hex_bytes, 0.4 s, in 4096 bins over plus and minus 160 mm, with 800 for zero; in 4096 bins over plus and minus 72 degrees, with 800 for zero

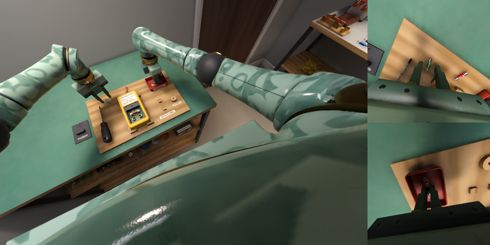R -144 500 464, 0 100 0, 49 0 -87, 9. L -380 491 348, 0 100 0, 64 0 76, 30. Camera 535, 0 91 41, 100 0 0

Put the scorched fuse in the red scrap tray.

8037F6857807807800CAD800800800800800800BA2
